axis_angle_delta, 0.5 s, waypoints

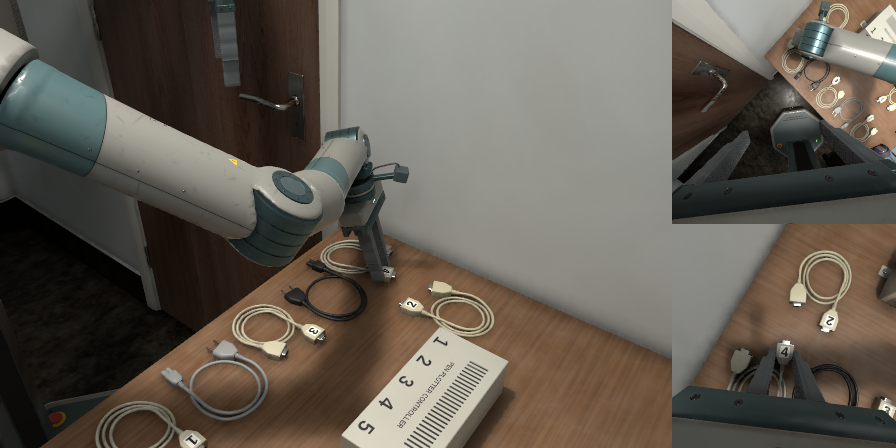R 667 -68 20, 23 -15 -96, -55 -84 0, 30. L 426 77 402, 0 0 -100, 0 -100 0, 128. Camera 342 -934 763, 22 79 -57, 96 -26 0

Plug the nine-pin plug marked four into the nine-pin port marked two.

right position: -0.4 -1.5 9.5; rotation: 0.00 0.06 -1.00 5.0; gripper: 1.8
left position: 0.0 0.0 0.0; rotation: 0.13 -0.99 0.01 0.1
